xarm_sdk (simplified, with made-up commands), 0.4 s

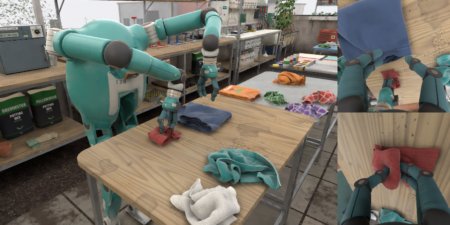R 384 -3 838, 5 -40 -91, -9 91 -41, 14, tips 0 -16 146, 12 15 147, -12 16 146. L 440 221 952, 0 0 -100, 97 -23 0, 49, tips 0 34 146, 12 -33 147, -12 -32 147. Base. Camera 1054 -641 1317, -65 65 -39, 71 71 -1
right.set_servo_cartesian([384.1, -2.5, 837.7, -156.1, 0.4, -174.1])
right.set_gripper_position(97)
right.move_thumb(0.0, -15.9, 145.6)
right.move_index(11.5, 15.4, 146.7)
right.move_middle(-11.5, 15.6, 146.4)
left.set_servo_cartesian([439.9, 221.3, 952.0, 179.9, -0.2, 76.4])
left.set_gripper_position(330)
left.move_thumb(0.0, 33.6, 145.6)
left.move_index(11.5, -32.5, 146.6)
left.move_middle(-11.5, -32.3, 146.7)
base.move(0.0, 0.0, 0.0)

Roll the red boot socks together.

right.set_servo_cartesian([383.9, 3.3, 838.0, -165.4, 0.5, -174.5])
right.set_gripper_position(189)
right.move_thumb(0.0, -25.0, 145.8)
right.move_index(11.5, 21.4, 146.7)
right.move_middle(-11.5, 21.5, 146.7)
left.set_servo_cartesian([439.7, 221.1, 951.9, 179.9, -0.2, 76.4])
left.set_gripper_position(331)
left.move_thumb(0.0, 33.4, 145.6)
left.move_index(11.5, -32.8, 146.6)
left.move_middle(-11.5, -32.6, 146.7)
